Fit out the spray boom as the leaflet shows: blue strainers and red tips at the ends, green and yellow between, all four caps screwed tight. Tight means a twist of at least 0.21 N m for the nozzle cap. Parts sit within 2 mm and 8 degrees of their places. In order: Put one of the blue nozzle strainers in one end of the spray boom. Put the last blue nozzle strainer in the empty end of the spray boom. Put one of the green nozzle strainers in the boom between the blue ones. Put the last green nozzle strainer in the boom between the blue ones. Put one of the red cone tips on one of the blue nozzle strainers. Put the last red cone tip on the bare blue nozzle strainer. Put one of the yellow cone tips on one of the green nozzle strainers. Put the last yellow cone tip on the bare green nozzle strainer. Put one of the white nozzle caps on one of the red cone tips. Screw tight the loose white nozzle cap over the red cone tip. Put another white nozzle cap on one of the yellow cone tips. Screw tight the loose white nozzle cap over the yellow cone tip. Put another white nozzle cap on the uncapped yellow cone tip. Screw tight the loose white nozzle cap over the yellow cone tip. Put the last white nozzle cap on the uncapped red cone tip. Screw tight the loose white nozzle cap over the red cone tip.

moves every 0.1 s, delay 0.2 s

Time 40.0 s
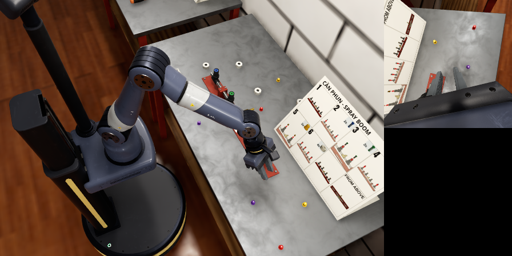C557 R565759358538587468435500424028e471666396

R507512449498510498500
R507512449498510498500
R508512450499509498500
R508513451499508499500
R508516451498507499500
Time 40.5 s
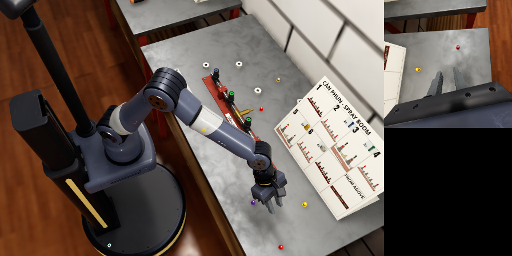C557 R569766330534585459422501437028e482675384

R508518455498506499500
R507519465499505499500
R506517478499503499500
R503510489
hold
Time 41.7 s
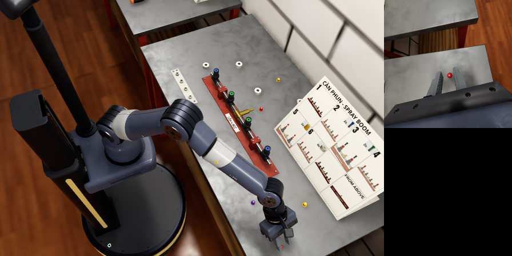C557 R574777308530584454416500445028e491688372

R499499501
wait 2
R501510500
R502520500
R502521500
R500514500
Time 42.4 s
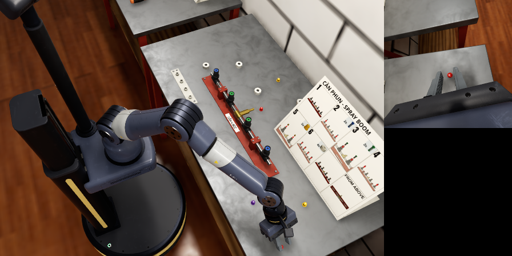C557 R574780308530584454416500445028e492690372

R499507500
hold
hold
R499499501
R499499501500500500480
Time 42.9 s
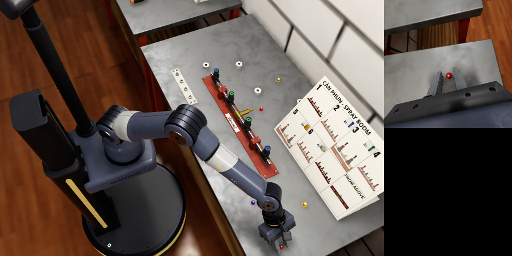C557 R574786308530584454416500445028e493692371

hold
hold
hold
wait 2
R499497502500500500497
R497488508500499500497
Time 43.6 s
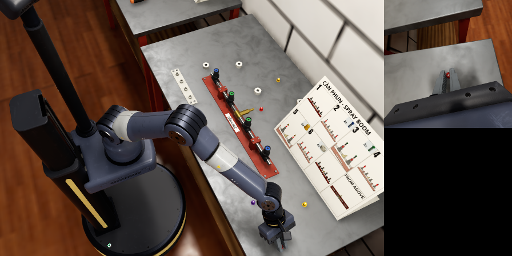C557 R574786308530584454416500445011e493692371

R494478517500498500497
R494472530500496500497
R495474542500493500497
R496477547500492500497
R496479547500491500497
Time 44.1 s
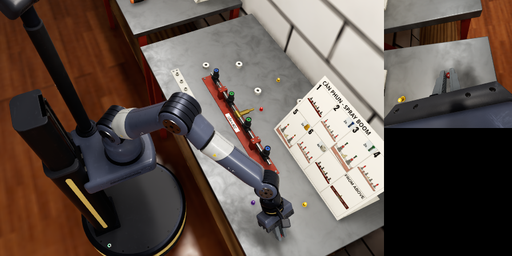C557 R572775321533584456420500440011e488682379

R497480547500490500497
R497480548500490500497
R497481549500489500497
R497481548501489500497
R498482548501490500497
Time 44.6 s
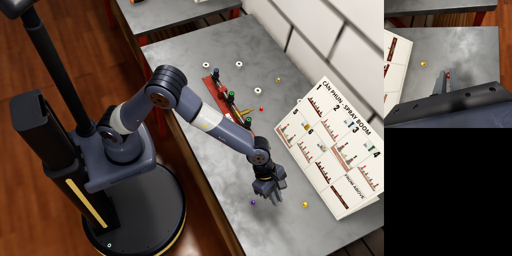C557 R571765347541583463433500426011e478670391

R498482548500490500497
R498482548500490500497
R497482549501490500504
R497485549501491501500
R497489547500492501500
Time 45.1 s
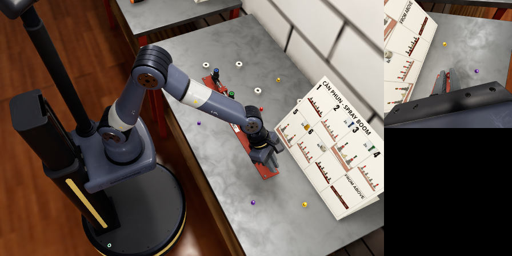C557 R570755373547583471447500415011e469664401

R498499536500495500500
R498507524
R499507511501499500500
R500502503
hold
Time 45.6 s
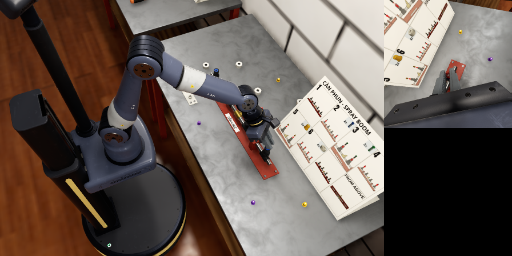C557 R569754390549584475455500411011e467662407

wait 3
R500500499
hold
hold
R499499499
hold
hold
R500501500
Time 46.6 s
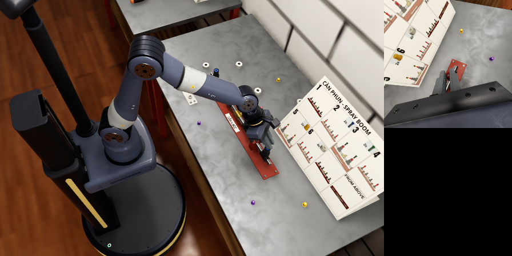C557 R569755390549584476455500411011e467662406

R499502500
R499502500
R499502500
R499503500
R499504500
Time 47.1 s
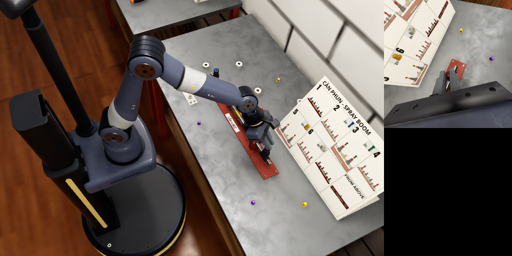C557 R569755390549584476455500411011e467663406

R499506500
R499506500
R500503500
hold
hold
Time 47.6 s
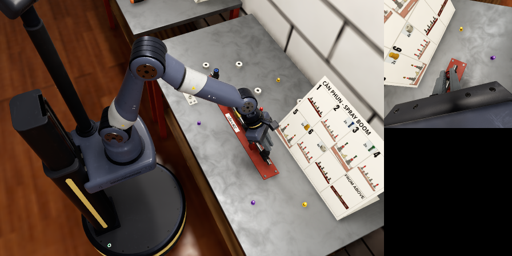C557 R569758390549584476455501411011e468663406

hold
R499500499500500500515
hold
hold
hold
hold
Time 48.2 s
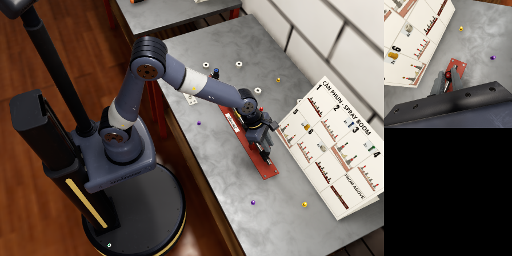C557 R569758390549584476455500411026e468663406

hold
R500490506
R501483515500502500500
R502488529500505500505
R504499541500508500500
R504506546500510501500
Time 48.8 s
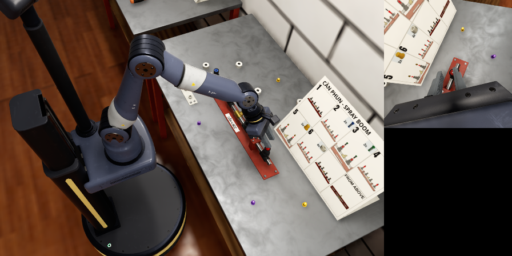C557 R570754397548584474452501412030e467663409

R504508547500511501497
R504509546501511500500
R504510545501512500500
R504511546501513501500
R504512546501512501500
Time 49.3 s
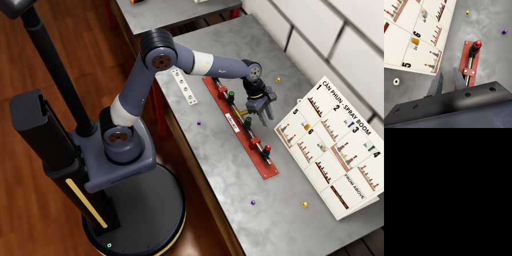C557 R572758422541584465435500424028e476668421

R503514545501511500500
R503517544501511500500
R503522541501510500500
R503526536501509500500
R501526522500506500500
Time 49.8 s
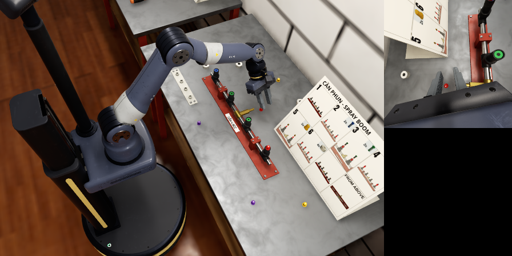C557 R574767447532585459420501440028e487681436

R500523509500503500500
R500513502
hold
hold
hold
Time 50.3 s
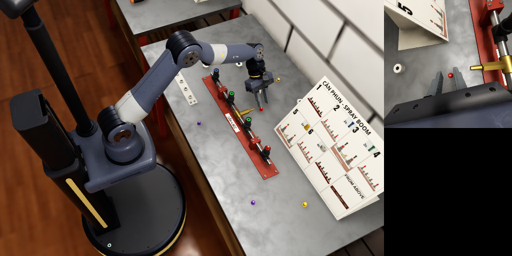C557 R575777453529585457416501445028e491688442

hold
R499511498
R499521498
R499522498
R500514499
R499507499
hold
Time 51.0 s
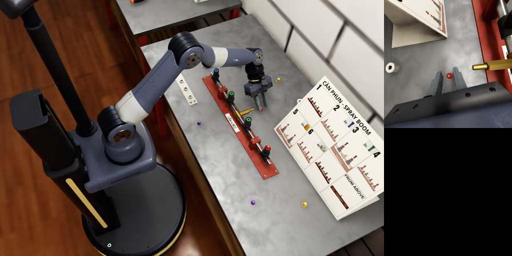C557 R575785453529585457417501445028e493691443

hold
hold
R500499500500500500480
hold
R499500499
hold
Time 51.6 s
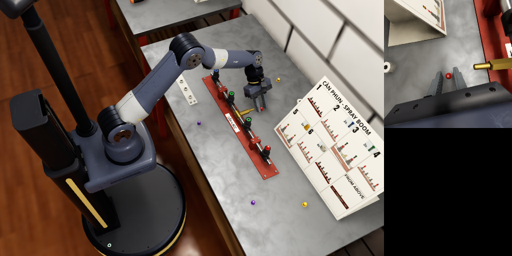C557 R575786453529585457416501445024e494691443

hold
hold
R499497499501500500497
R500484499501498500497
R500469500500495500497
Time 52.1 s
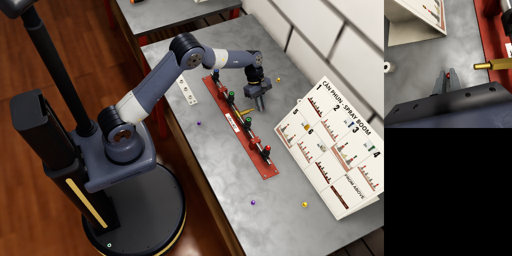C557 R575785453529586457417501445011e493691443

R499459501500489500504
R497457501500484500500
R494458504500482500500
R489465507500482500500
R484471511500482500500
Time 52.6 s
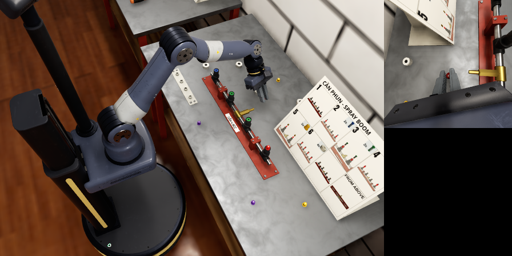C557 R574766454538586465431501428011e484679437

R480475514500482500500
R478481515500483500500
R476485516500483500500
R475489517500482500500
R474491518500481501500
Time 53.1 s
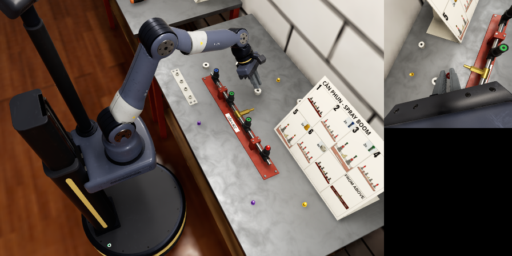C557 R563754462548585479458501409011e470668433

R474493518500482501500
R473495518501482500500
R472497518501482500500
R471497519500482500500
R471497520500482500500
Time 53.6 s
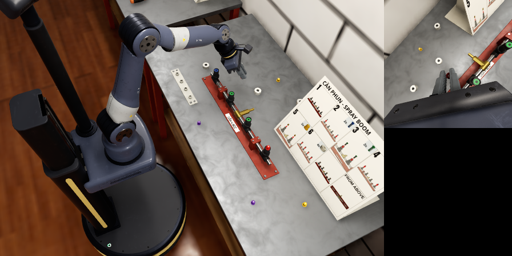C557 R549750472552585496492501400011e458662429

R469498522500482501500
R466500523500482501500
R465503523501483500500
R472509518501488500500
R481514512500493501500
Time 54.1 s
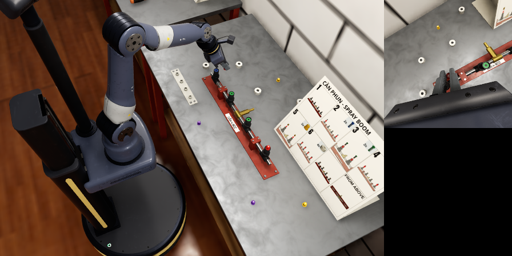C557 R530751486550585514527500404011e448658425

R490511506500496501500
hold
hold
hold
hold
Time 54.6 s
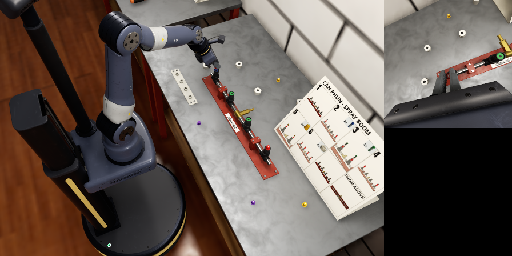C557 R526754488549586517531501405011e448658426

hold
R501501499
R501502499
R500502499
R500502499
R500504499
R500505499
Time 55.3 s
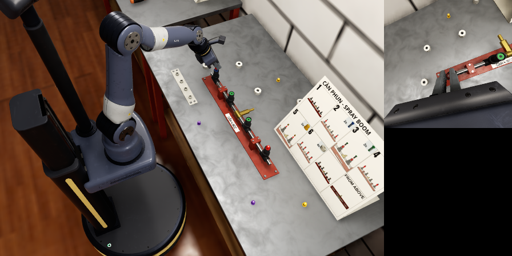C557 R526755488549586517531500405011e448659427

R500506499
R500506499
hold
hold
hold
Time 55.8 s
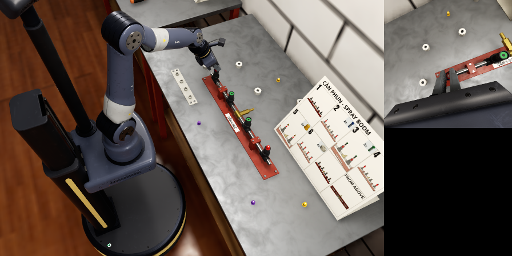C557 R527758488549586517531501405011e449659428

R500500499500500500515
hold
hold
hold
hold
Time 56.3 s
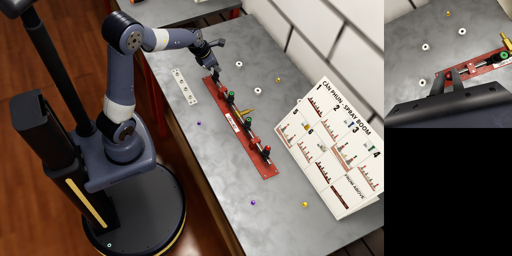C557 R527758488549586517531500405026e449659428

hold
R503489493500501500500
R507478484500502500500
R514479469500504500505
R520487458500506499500
R523492451500508499500
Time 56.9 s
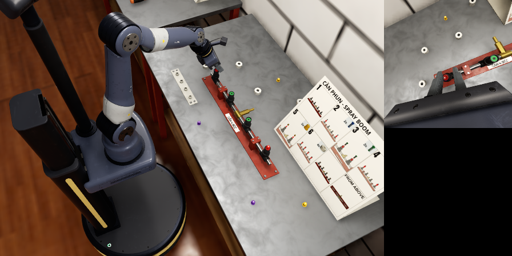C557 R530752481550586515528500404029e447658423

R523495451500508500497
R523496451500509500500
R524497451500509499500
R524497451499510499500
R523497451499510500500
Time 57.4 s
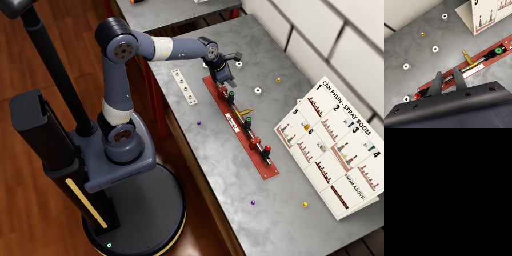C557 R543749455552585508513501401028e447657416

R524498450500511500500
R524497450500511499500
R524497450499511499500
R523497451499511499500
R523497451500511499500
